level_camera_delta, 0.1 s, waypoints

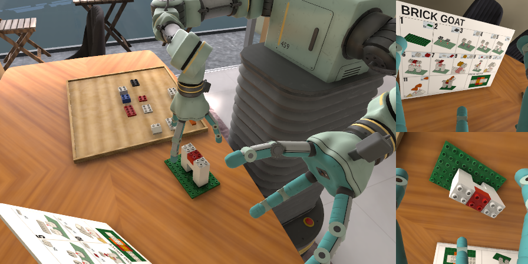R -4 479 533, 0 100 0, 55 0 -84, 142, tips 0 -81 147, 69 40 147, -69 40 148. L 100 296 194, -83 39 -41, -54 -76 36, 142, tips 0 82 147, 71 -41 147, -71 -41 147. Base. Camera 1345, 3 65 76, 100 -4 0

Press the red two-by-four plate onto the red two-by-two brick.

R500501500t500498499i502501499m498501499 L500500500 B500501500
